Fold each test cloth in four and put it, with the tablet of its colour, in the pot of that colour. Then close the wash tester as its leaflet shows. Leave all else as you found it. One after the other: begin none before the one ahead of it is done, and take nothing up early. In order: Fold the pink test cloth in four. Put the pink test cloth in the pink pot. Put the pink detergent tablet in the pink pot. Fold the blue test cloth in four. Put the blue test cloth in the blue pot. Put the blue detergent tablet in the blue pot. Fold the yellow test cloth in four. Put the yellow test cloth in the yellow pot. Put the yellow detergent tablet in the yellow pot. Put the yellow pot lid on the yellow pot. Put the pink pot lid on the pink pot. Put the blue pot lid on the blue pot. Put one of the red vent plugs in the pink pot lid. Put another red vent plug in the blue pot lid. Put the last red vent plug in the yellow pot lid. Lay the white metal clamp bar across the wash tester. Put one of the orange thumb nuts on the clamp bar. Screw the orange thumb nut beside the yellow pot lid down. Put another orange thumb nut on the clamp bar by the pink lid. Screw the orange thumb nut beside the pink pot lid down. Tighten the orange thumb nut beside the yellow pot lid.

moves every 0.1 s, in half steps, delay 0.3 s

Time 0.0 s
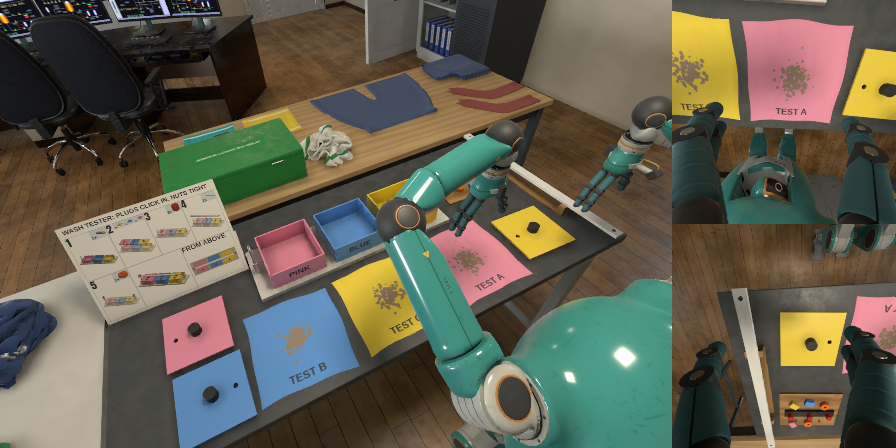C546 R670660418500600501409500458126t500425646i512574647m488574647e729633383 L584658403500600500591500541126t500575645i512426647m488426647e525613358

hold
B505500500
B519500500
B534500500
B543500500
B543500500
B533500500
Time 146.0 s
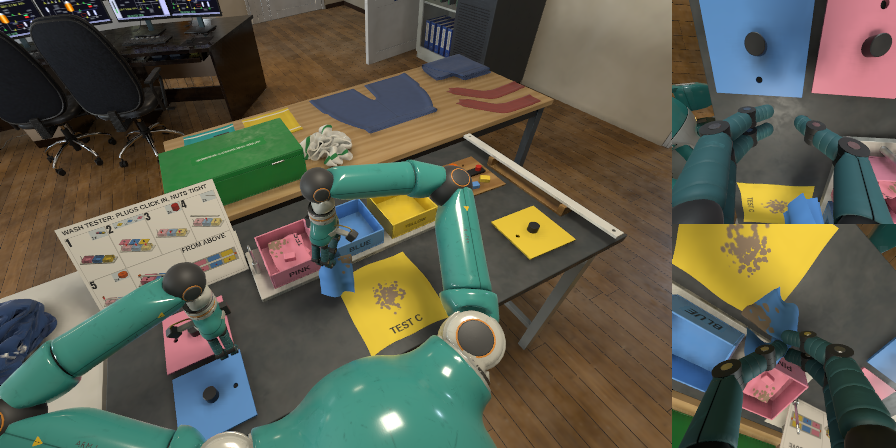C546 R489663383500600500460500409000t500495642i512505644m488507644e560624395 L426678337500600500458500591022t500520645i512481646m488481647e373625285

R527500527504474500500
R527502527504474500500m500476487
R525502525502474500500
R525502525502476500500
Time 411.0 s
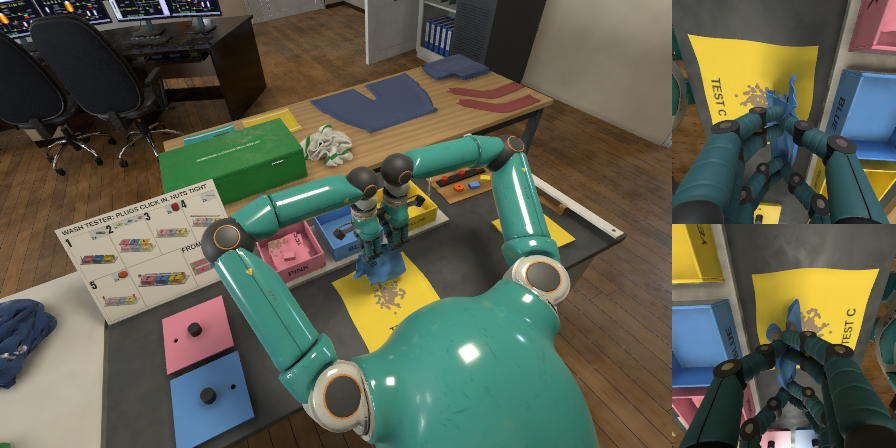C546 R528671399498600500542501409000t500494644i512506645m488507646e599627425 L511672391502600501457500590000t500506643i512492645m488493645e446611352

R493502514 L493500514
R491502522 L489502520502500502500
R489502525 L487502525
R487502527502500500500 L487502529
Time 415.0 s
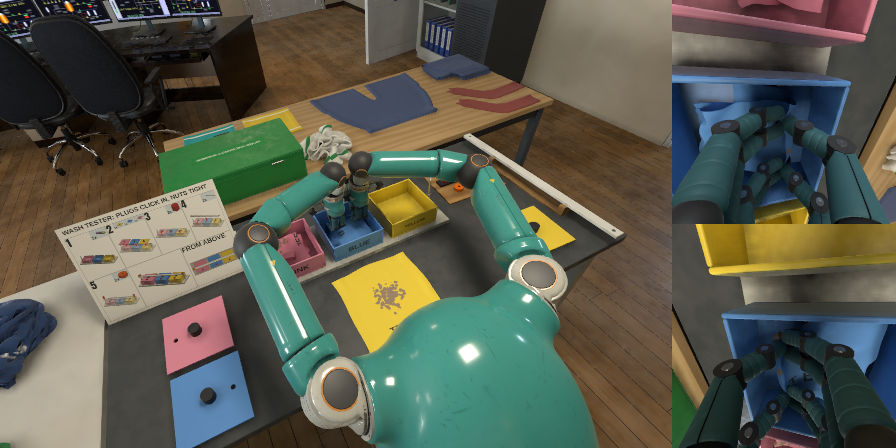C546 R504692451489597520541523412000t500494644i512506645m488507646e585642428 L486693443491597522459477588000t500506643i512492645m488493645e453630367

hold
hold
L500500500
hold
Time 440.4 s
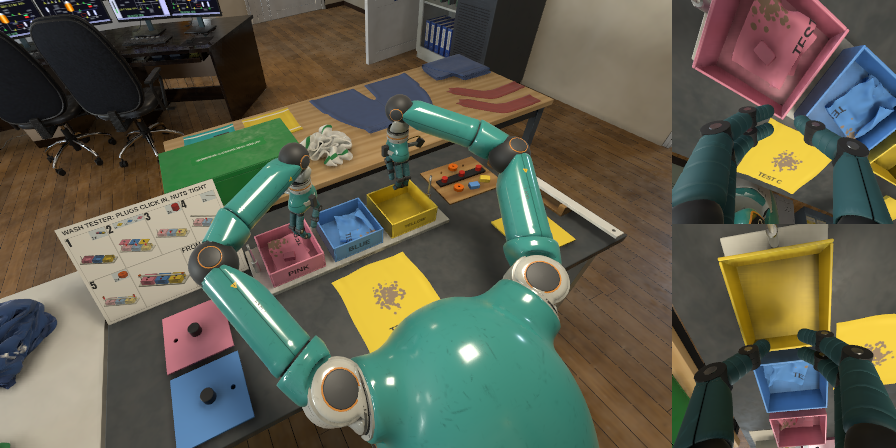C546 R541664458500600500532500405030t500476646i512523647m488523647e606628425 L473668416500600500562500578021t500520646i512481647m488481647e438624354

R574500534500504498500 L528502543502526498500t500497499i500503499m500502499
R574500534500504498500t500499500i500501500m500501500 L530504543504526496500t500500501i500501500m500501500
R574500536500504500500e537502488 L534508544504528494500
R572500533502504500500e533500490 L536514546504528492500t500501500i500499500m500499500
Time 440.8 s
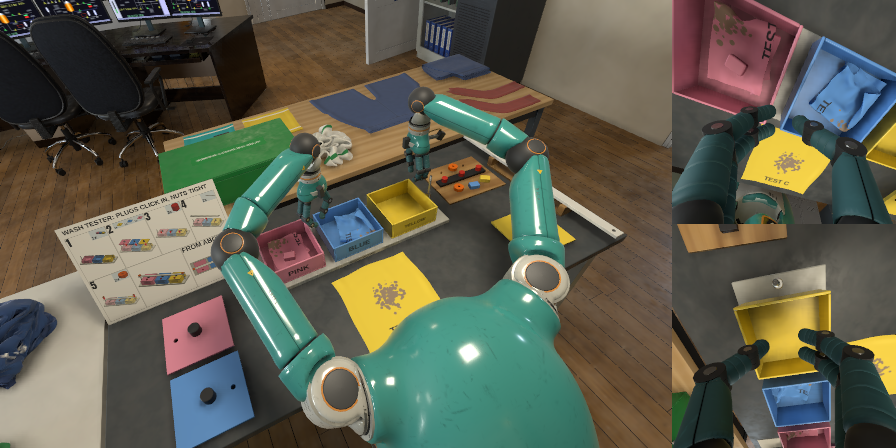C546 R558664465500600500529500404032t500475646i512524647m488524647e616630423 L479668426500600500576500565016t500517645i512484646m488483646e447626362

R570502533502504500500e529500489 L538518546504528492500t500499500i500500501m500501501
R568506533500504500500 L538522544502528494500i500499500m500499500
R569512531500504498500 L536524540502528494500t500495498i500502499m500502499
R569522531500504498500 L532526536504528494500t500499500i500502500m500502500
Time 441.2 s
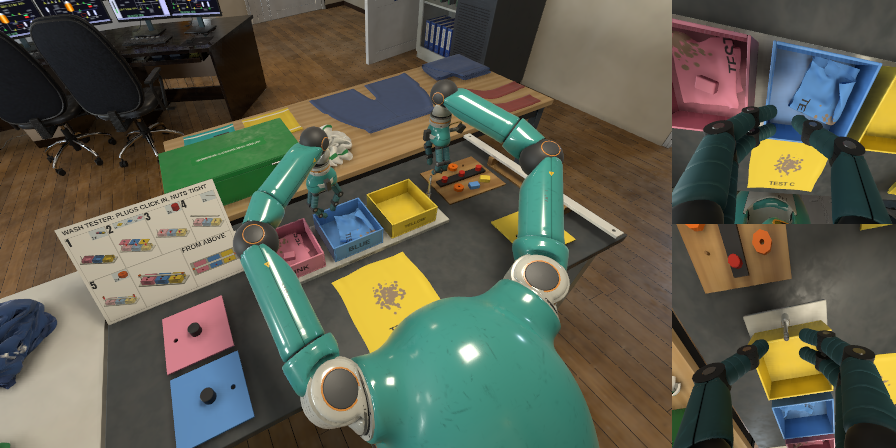C546 R574664473500600500526500404034t500474646i512525647m488525647e623630421 L487670436505600502588494547016t500517646i512484646m488484646e456629369

R567530529500504500500 L527528529504528494500t500497499i500503500m500502500
R567536529502504500500 L521532523504528494500t500495498i500505499m500505499
R567542529502504498500 L515536515504520494500t500501500i500501500m500501500
R563546529500504498500 L512538507502510496500i500499500
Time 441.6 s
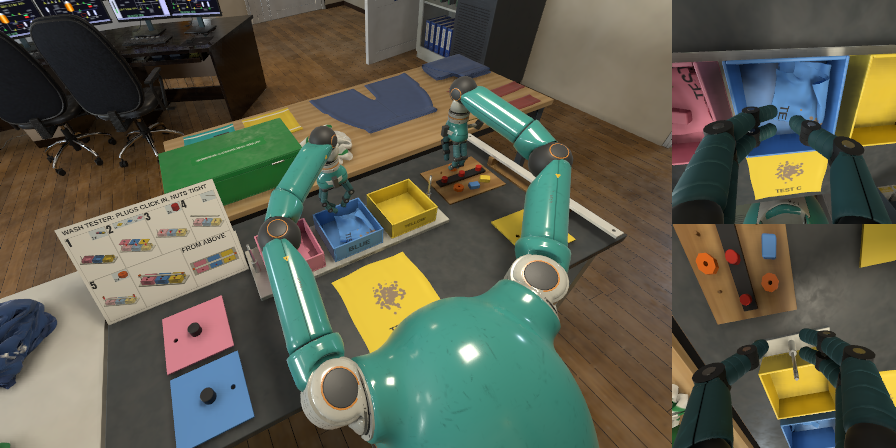C546 R589668480500600499523499403034t500474646i512525647m488525647e628633420 L494675444510599502596490527012t500515645i512485646m488485646e466634374

R557544527 L506542502
R549540522500502500500 L504542502
R535530516e506506496 L502532502500500500500
R520518509502502500500 L500520500
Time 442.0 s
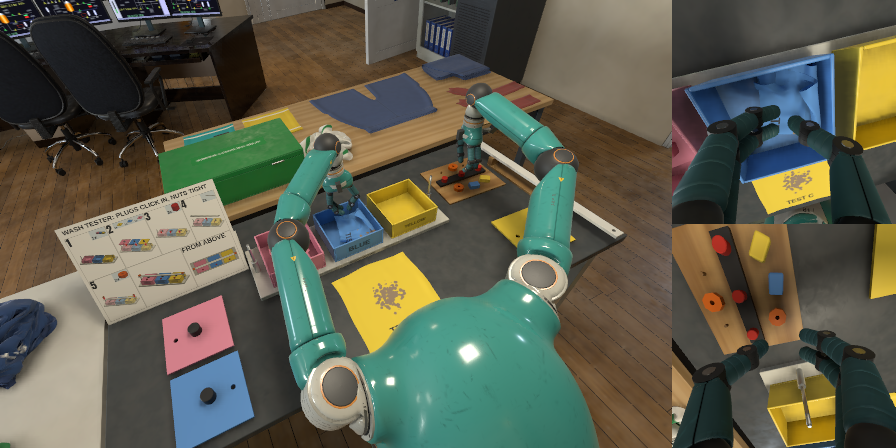C546 R603677486500600499520499402034t500474646i512525647m488525647e631637419 L498683447514599502598486514010t500514645i512487646m488487646e466639376

R508506504
hold
R500500500
hold
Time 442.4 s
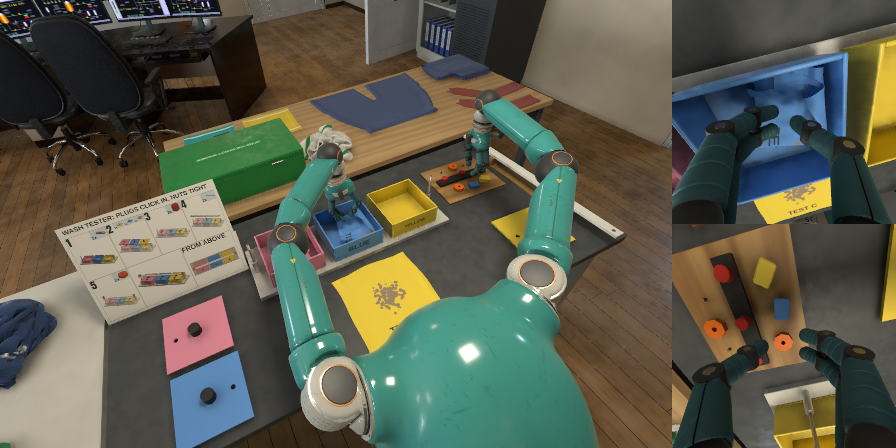C546 R609683489500600500519500402034t500474646i512525647m488525647e632638419 L498689447514599502598486514011t500515645i512486646m488487646e465641376

L500502500
L500510500
L500520500
L500524500
L500524500
L500522500
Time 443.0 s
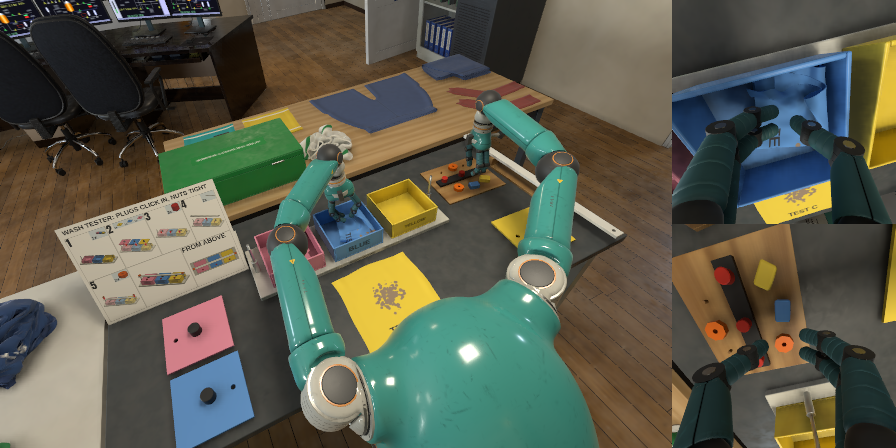C546 R609683489500600500519500402034t500474646i512525647m488525647e632638419 L498691447514599502598486514011t500515645i512486646m488487646e465643376

L500518500
L500516500
L502514500
hold
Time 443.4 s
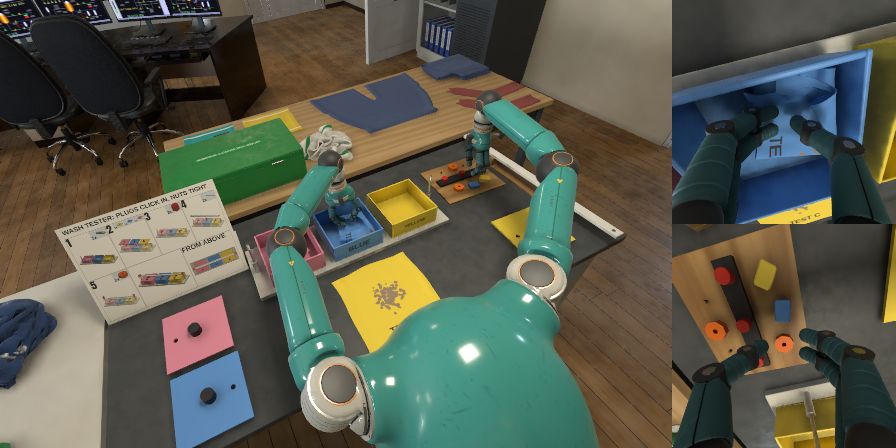C546 R609683489500600500519500402034t500474646i512525647m488525647e632638419 L498696447514599502598486514011t500515645i512486646m488487646e464645376

L500502500t500502500i500498500m500497500
L500500500500494502500
L500500498500488504500t500503500i500496500m500496500
L500500498500488504500
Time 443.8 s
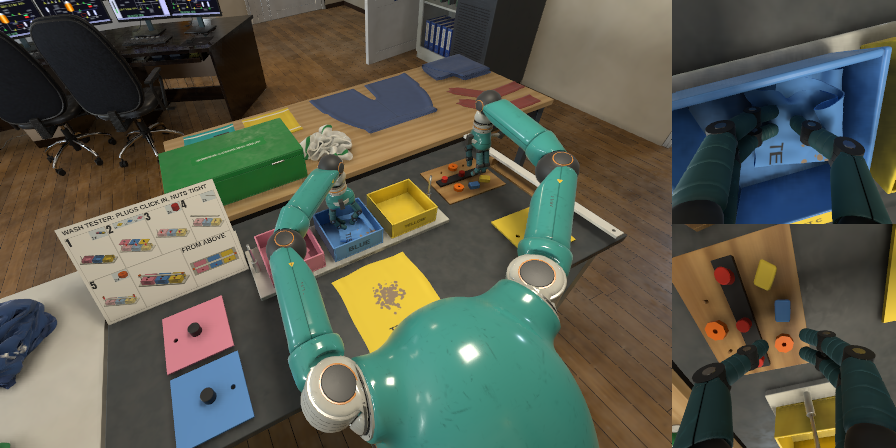C546 R609683489500600500519500402034t500474646i512525647m488525647e632638419 L498698447514599502598486514011t500515645i512486646m488487646e464646376

L500500498500488504500t500504501i500496501m500496501
L500500498500490504500
L502500498498490502500t500504500i500495500m500495500
L502500498498492502500t500503500
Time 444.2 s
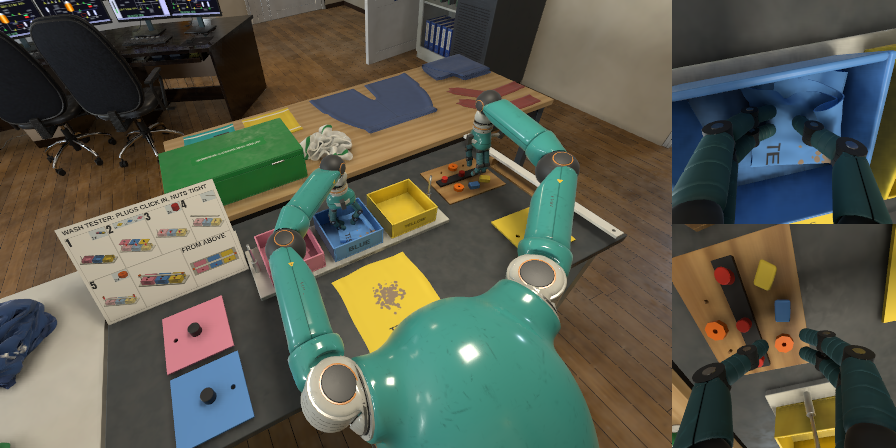C546 R609683489500600500519500402034t500474646i512525647m488525647e632638419 L498698447511599503597488522018t500518645i512483646m488483646e464645376

L502500498500492502500t500503500i500495500m500495500
L500500498500492502500t500503500i500496500m500496500
L500500498500494502500t500504500i500496500m500496500
L500500498498496502500i500497500
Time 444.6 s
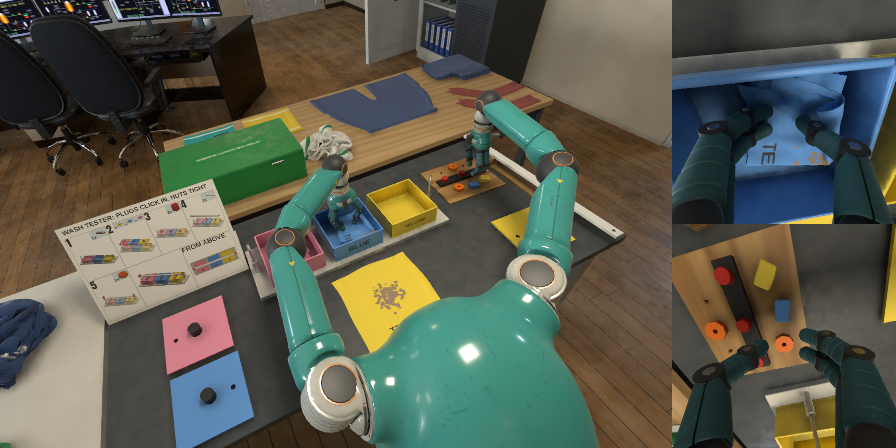C546 R609683489500600500519500402034t500474646i512525647m488525647e632638419 L498698446509600503595491528026t500522645i512479646m488478646e464645376

L500500498498496502500t500504500i500496500m500496500
L502502498500494502500t500503500
L500502498500494502500t500504500i500496500m500496500
Lt500503500
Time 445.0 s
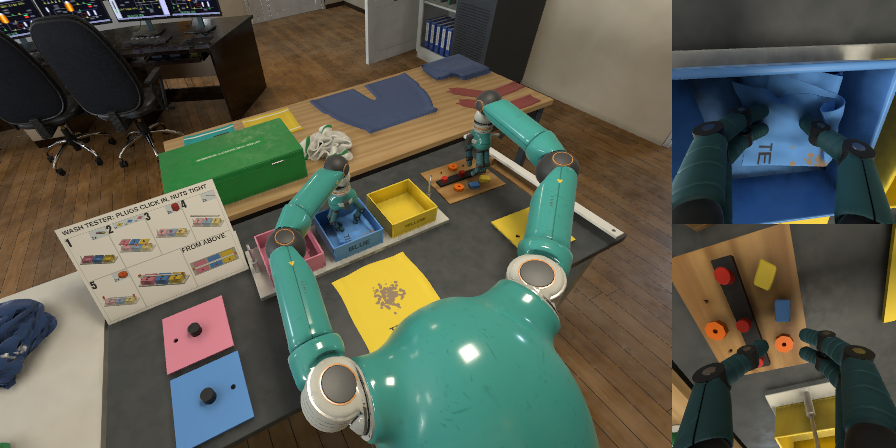C546 R609683489500600500519500402034t500474646i512525647m488525647e632638419 L498698446507600502594492533034t500526646i512475646m488474646e464644376

L500500500500496500500t500504500i500496500m500495500
L502500498500496500500i500496500m500495500
L500500498500496502500t500504500i500496500m500494500
L500500498t500504500i500496500m500494501
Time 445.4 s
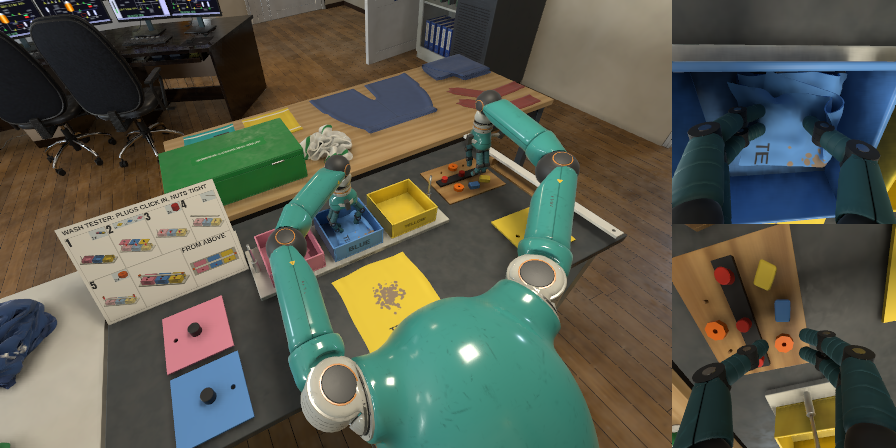C546 R609683489500600500519500402034t500474646i512525647m488525647e632638419 L498698445506600502593493536042t500531646i512471646m488471646e464644376

L502500498500498500500t500504500i500496500m500493501
L500500498500498500500t500504500i500496500m500494500
L500502498498496500500t500504500i500496500m500493500
Lm500494500
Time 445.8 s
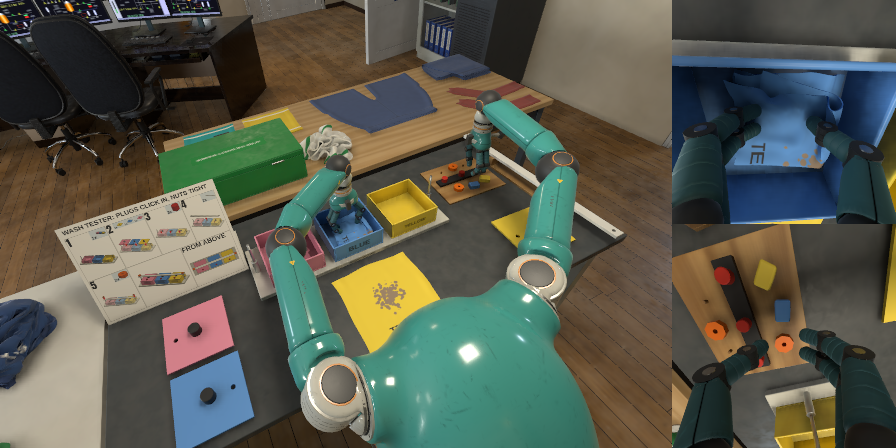C546 R609683489500600500519500402034t500474646i512525647m488525647e632638419 L499698445505600503592494538052t500535646i512466646m488465647e464644376

L500500498500498502500t500504500i500496500m500493500
L500500498i500496500
L500500498500498500500t500505500i500495500m500494500
hold
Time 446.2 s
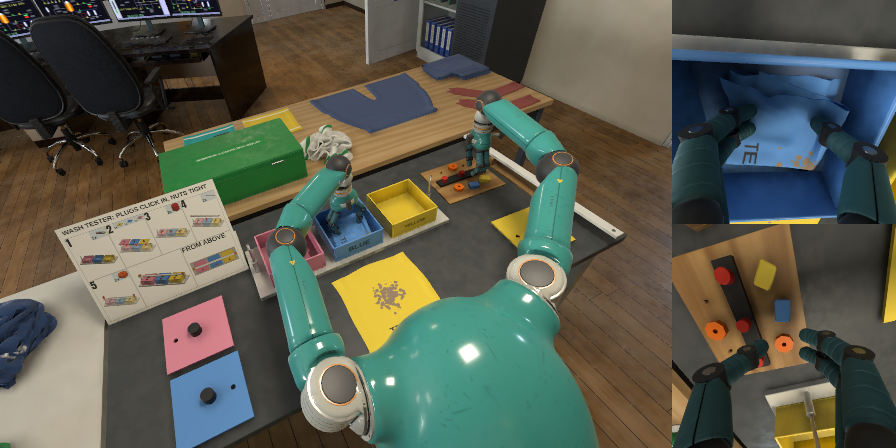C546 R609683489500600500519500402034t500474646i512525647m488525647e632638419 L499698445505600502591494541061t500539646i512462646m488459647e464644376

L500500498500498500500
Lm500499500
hold
Lm500501500
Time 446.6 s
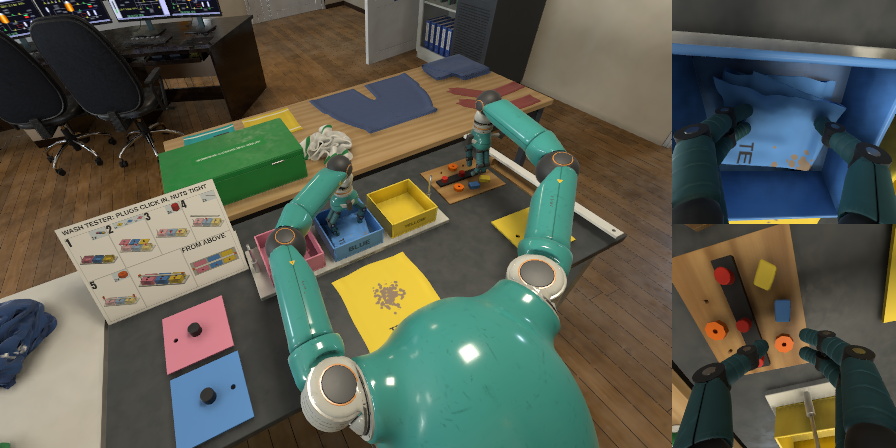C546 R609683489500600500519500402034t500474646i512525647m488525647e632638419 L499698444505600502591495542071t500544646i512457646m488453647e464643376

hold
Lm500502500
R502502500 L500496500m500503500
R504504500 L500488500
R506510502 L500476500
R510514502 L498464500t500498500i500502500m500503500
R512516503 L496454498500500502500t500496500i500504500m500503500
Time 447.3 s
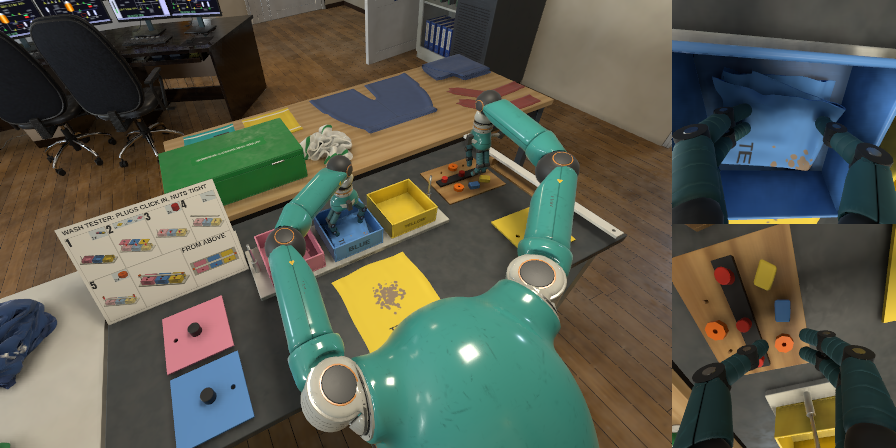C546 R610683489500600500519500402034t500474646i512525647m488525647e632638419 L499697444504600502591495542071t500544646i512457646m488455647e464643375

R512516505 L496446496498500504500t500497500m500503500
R512518505 L496444492498500504500t500497500
R512520503 L496446490498500504500t500494500i500505500m500506500
R510520502 L495456486498500504500t500499500i500501500m500501500
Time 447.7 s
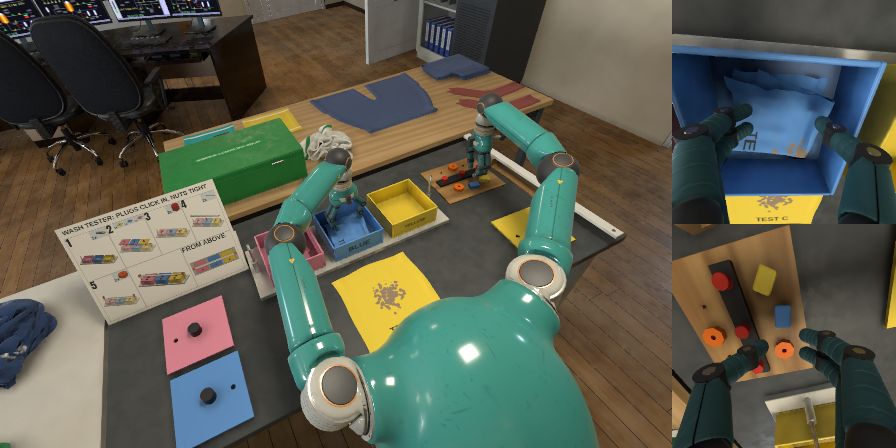C546 R612686490500600500519500402034t500474646i512525647m488525647e633639419 L498689444503600502591496542066t500542646i512459646m488458647e465638375

R506520502 L493464484498500504500t500495500i500504500m500504500
R504520500 L487472477t500499500i500502500m500503500e481476485
R504520500 L481476469t500496500
R502522500 L478478461t500498500i500503500m500503500
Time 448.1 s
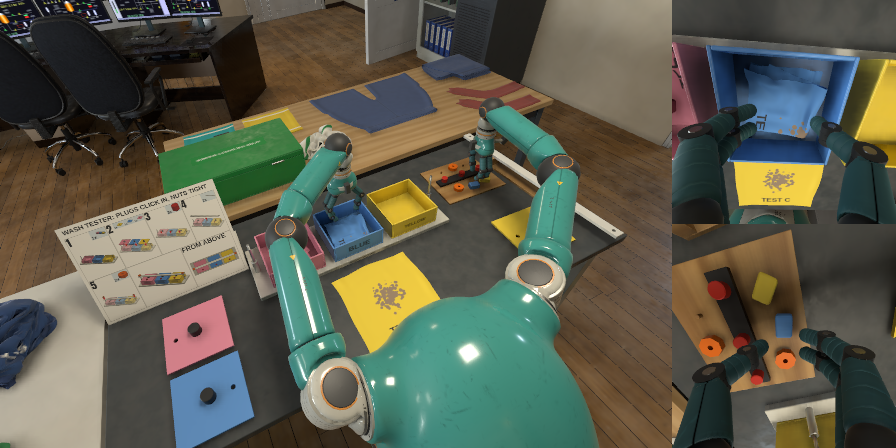C546 R614691491500600500519500402034t500474646i512525647m488525647e634641419 L497678441501600501591499542059t500538646i512462646m488461647e466632374

R500522500 L476480457t500497500
R500520500 L474482453t500493499i500506500m500505500
R500522500 L472484449t500496500m500505500
R500522500 L475488445t500497500i500503500m500503500
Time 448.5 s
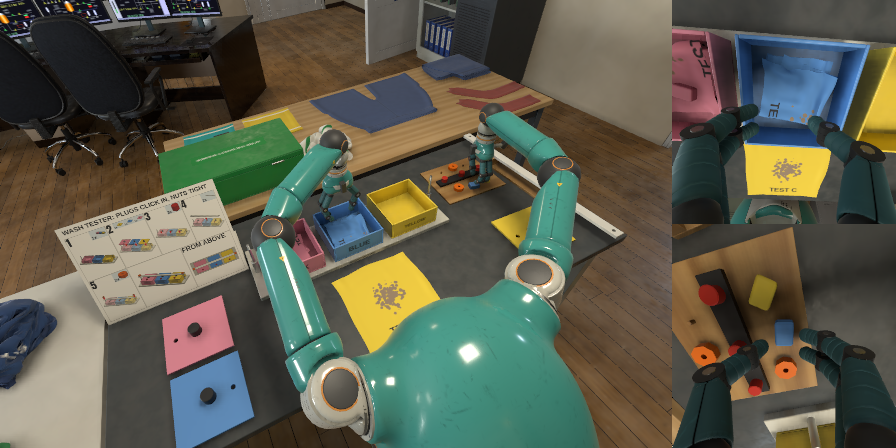C546 R614695491500600500519500402034t500474646i512525647m488525647e635643419 L493673434500600500591500542053t500535646i512465646m488465647e456628368

R500520500 L477490445t500499500i500503500m500503500
R500520500 L478494447t500498500i500502500
R500518500 L482496449t500494499i500504499m500505499
R500512500 L488500451t500499500i500501500m500501500
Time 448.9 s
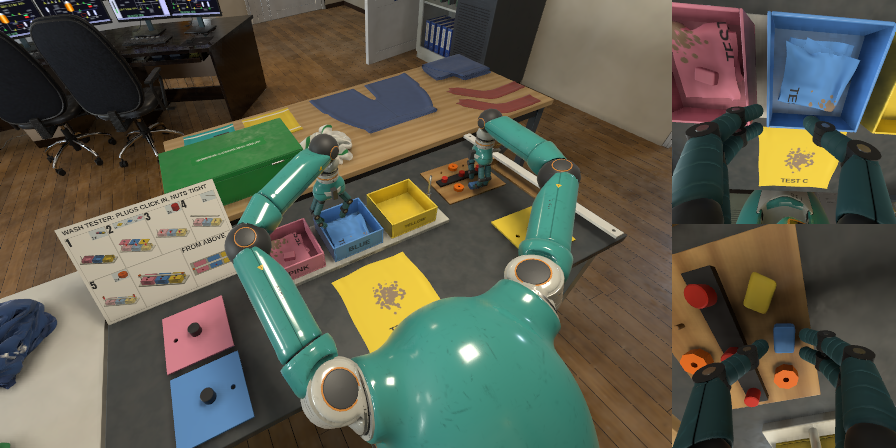C546 R615700491500600500519500402034t500474646i512525647m488525647e635644419 L487670422500600501591500542043t500530645i512470646m488469647e445626360

R500506500t500501500m500499500 L492502454t500496499i500504499m500504499
R500504500t500504499i500497499m500497499 L494506452t500499500i500501500m500501500
Rt500504500i500497500m500496500 L496510450t500495499i500503499m500504499e473494469
Ri500498500m500498500 L498514450t500500501i500500501m500501500
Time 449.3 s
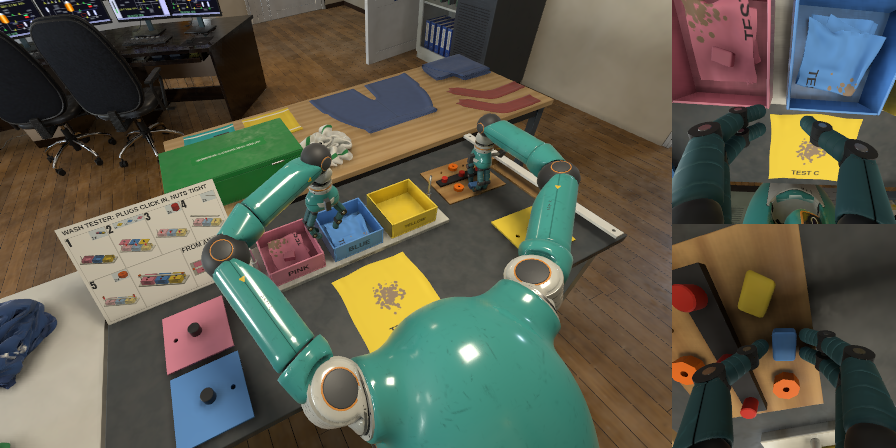C546 R615703491500600500519500402034t500474646i512525647m488525647e635645419 L484669411500600501591500542037t500527645i512472646m488472646e437625353

Rt500506498i500496499m500495499 L500516450t500497500i500503500m500503500
Rt500511497i500492498m500492498 L502518454t500502501i500500501m500500501
Rt500510497i500492498m500491498 L504516462
Ri500492498 L503512472
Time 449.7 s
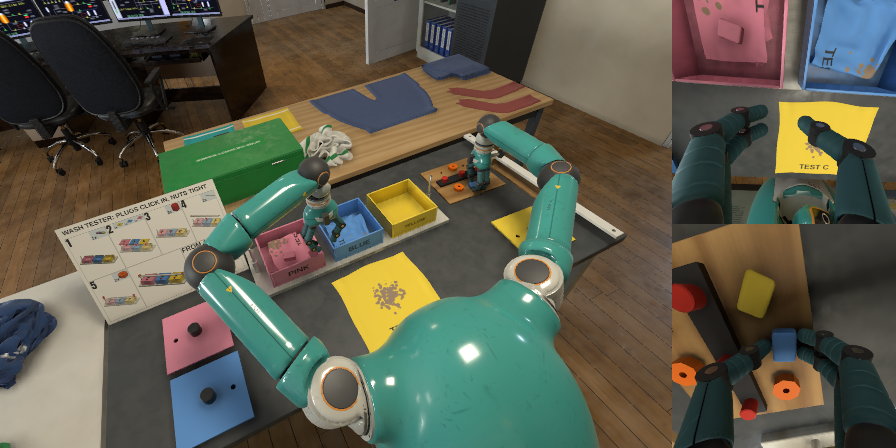C546 R614703491500600500519500402028t500477646i512522646m488522647e635645419 L483672400500600501591500542032t500524645i512474646m488475646e431625347

Rt500508497m500492498 L501508482
Rt500509497i500492498 Lt500501500
hold
hold
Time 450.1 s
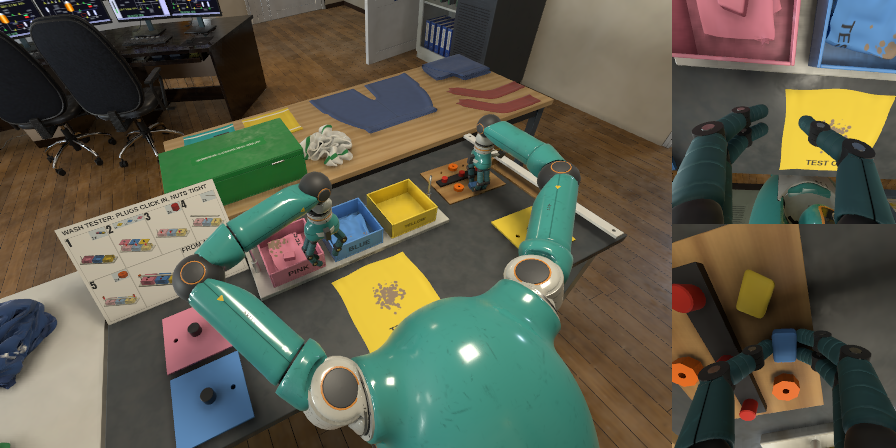C546 R615703491500600500519500402022t500481645i512520646m488519646e635645419 L484675393500600501591500542033t500525645i512475647m488475647e428626343

hold
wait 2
R500492500
R498482500
R498466500
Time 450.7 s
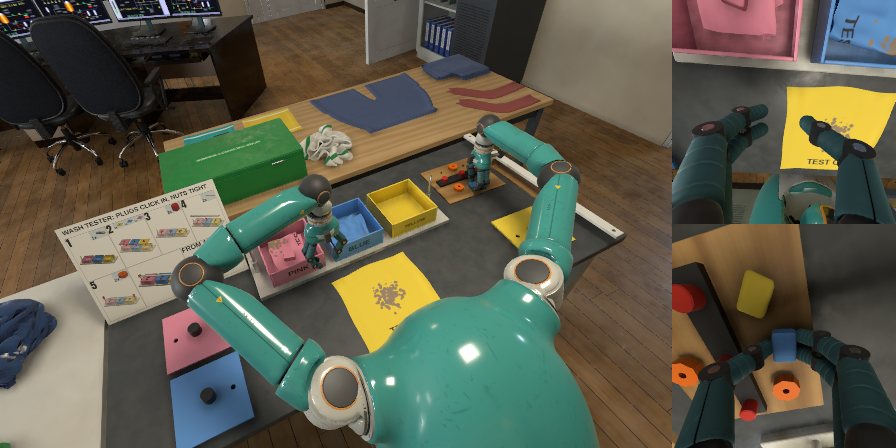C546 R615703491500600500519500402022t500481645i512520646m488519646e635645419 L484675392500600500591500542034t500526646i512475647m488475647e428626343

R496452498
R492442498
R486438495500502500500e490474500
R478438491e490472500
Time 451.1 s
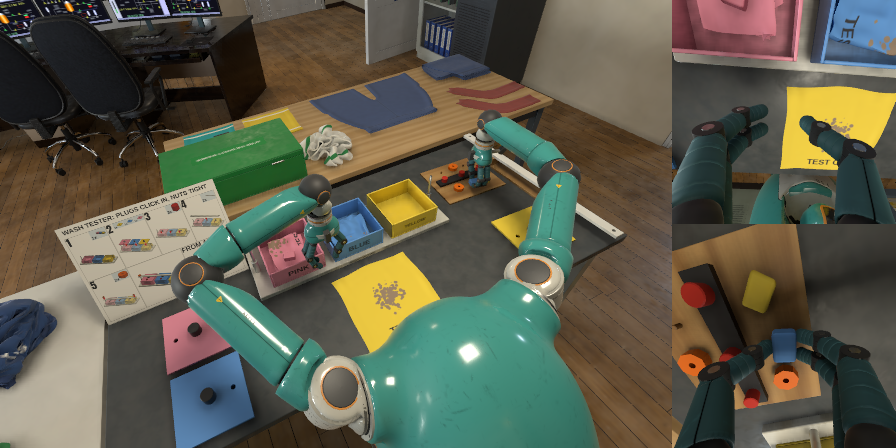C546 R614696491500600500519500402022t500481645i512520646m488519646e635643419 L484675392500600500591500542034t500526646i512475647m488475647e428626343

R473438487498504500500
R463440482498506500500
R457442478
R451448476500504500500
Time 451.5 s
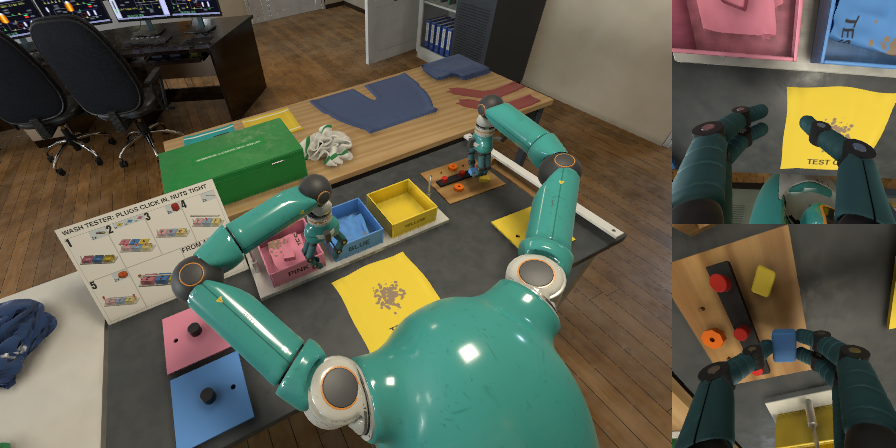C546 R610683489500600500517500401022t500481645i512520646m488519646e633638419 L484675392500600500591500542034t500526646i512475647m488475647e428626343

R449454476500504500500
R447464475500504500500
R447472475500504500500
R445480475e486484501
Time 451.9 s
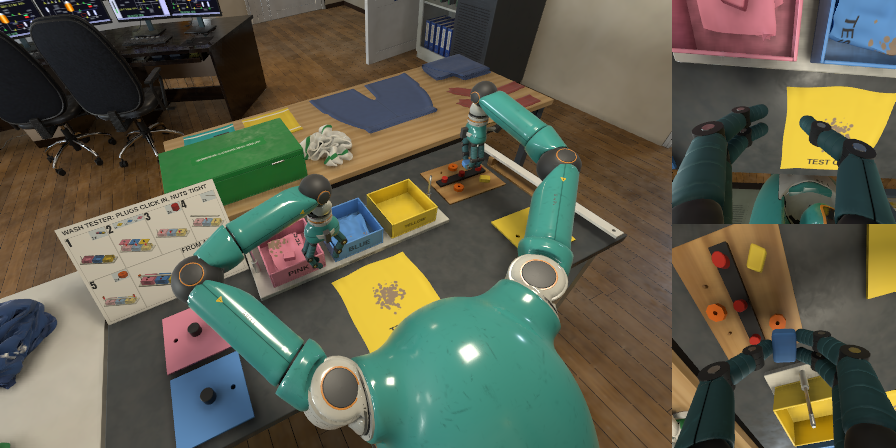C546 R600671483500600500514500401022t500481645i512520646m488519646e631634419 L484675392500600500591500542034t500526646i512475647m488475647e428626343

R443482475
R439486473
R437488471
R435488471
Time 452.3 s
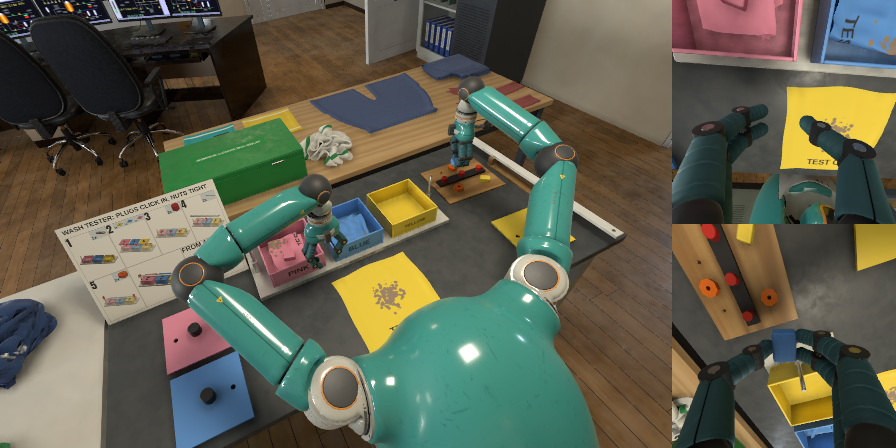C546 R588666478500600500512500401022t500481645i512520646m488519646e628631419 L484675392500600500591500542034t500526646i512475647m488475647e428626343

R435490471
R435494469498500502500
R435494469
R435498471e470490507
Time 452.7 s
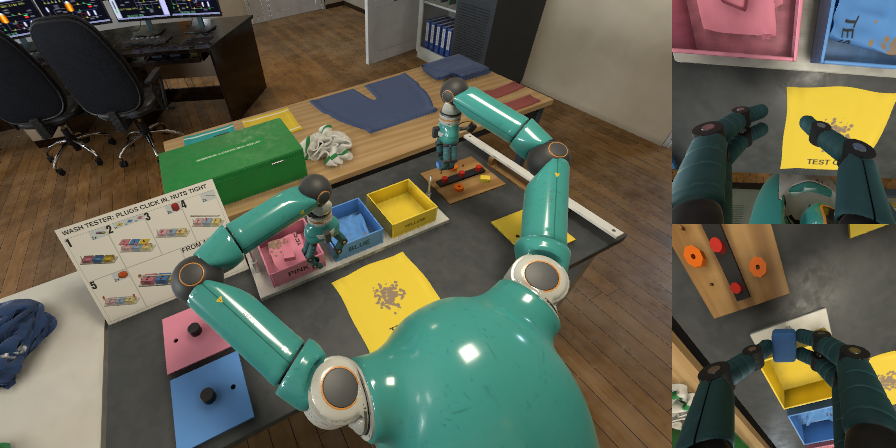C546 R574664472500600500512500401022t500481645i512520646m488519646e623630421 L484675392500600500591500542034t500526646i512475647m488475647e428626343

R435500471
R437502471
R437504473
R435506473
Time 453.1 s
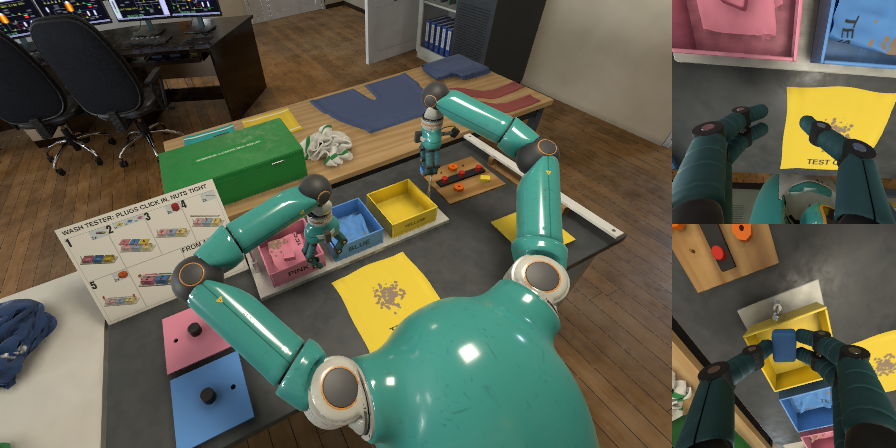C546 R560663465500600500512500401022t500481645i512520646m488519646e617629423 L484675392500600500591500542034t500526646i512475647m488475647e428626343

R435508473
R435510471e458494506
R437512473e458494504
R437512473e458498504
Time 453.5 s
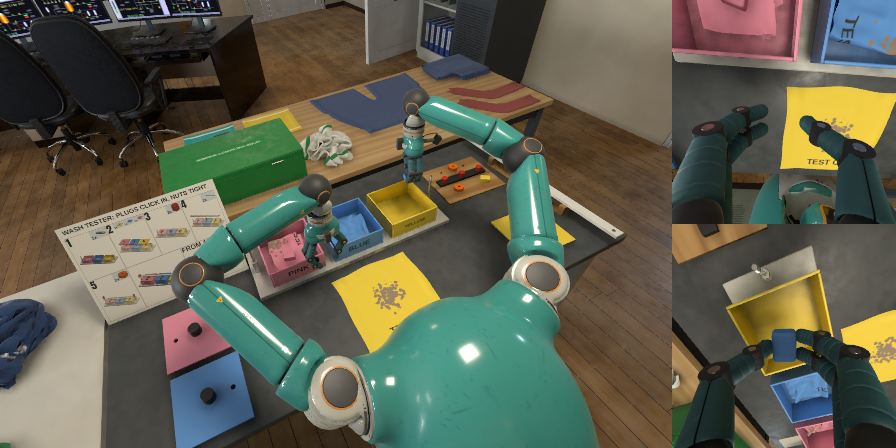C546 R546664459500600500512500401022t500481645i512520646m488519646e608629425 L484675392500600500591500542034t500526646i512475647m488475647e428626343

R437514475e456502504
R437516475e452502504
R439518475
R439518475
